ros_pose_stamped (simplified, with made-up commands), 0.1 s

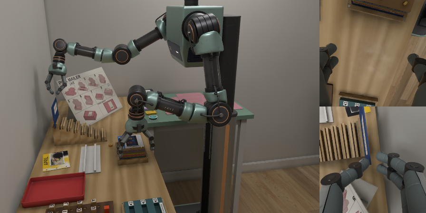R 700 -207 242, 18 40 -90, 98 -7 16, 11, tips 0 -14 146, 12 13 147, -12 14 147. L 342 250 105, 3 -10 -99, -98 -18 -1, 118, tips 0 68 145, 12 -66 147, -12 -67 146. Base. Camera 450 1329 668, -18 -93 -33, -98 19 -1
right_pose: {position: {x: 0.7004, y: -0.2067, z: 0.2422}, orientation: {x: -0.703, y: -0.675, z: -0.206, w: 0.084}}
right_gripper: {position: 0.0107}
right_thumb: {thumb_x: 0.0000, thumb_y: -0.0143, thumb_z: 0.1457}
right_index: {index_x: 0.0115, index_y: 0.0135, index_z: 0.1467}
right_middle: {middle_x: -0.0115, middle_y: 0.0135, middle_z: 0.1469}
left_pose: {position: {x: 0.3422, y: 0.2504, z: 0.1051}, orientation: {x: 0.765, y: -0.642, z: 0.043, w: 0.026}}
left_gripper: {position: 0.1179}
left_thumb: {thumb_x: 0.0000, thumb_y: 0.0684, thumb_z: 0.1454}
left_index: {index_x: 0.0115, index_y: -0.0664, index_z: 0.1470}
left_middle: {middle_x: -0.0115, middle_y: -0.0669, middle_z: 0.1464}
base: {forward: 0.0000, left: 0.0000, turn_left: 0.000}

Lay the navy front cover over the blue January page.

right_pose: {position: {x: 0.6994, y: -0.2038, z: 0.2315}, orientation: {x: -0.704, y: -0.675, z: -0.206, w: 0.085}}
right_gripper: {position: 0.0104}
right_thumb: {thumb_x: 0.0000, thumb_y: -0.0137, thumb_z: 0.1456}
right_index: {index_x: 0.0115, index_y: 0.0132, index_z: 0.1467}
right_middle: {middle_x: -0.0115, middle_y: 0.0136, middle_z: 0.1469}
left_pose: {position: {x: 0.3422, y: 0.2500, z: 0.1053}, orientation: {x: 0.765, y: -0.642, z: 0.043, w: 0.027}}
left_gripper: {position: 0.1178}
left_index: {index_x: 0.0115, index_y: -0.0663, index_z: 0.1469}
left_middle: {middle_x: -0.0115, middle_y: -0.0670, middle_z: 0.1463}
base: {forward: -0.0001, left: 0.0001, turn_left: 0.000}
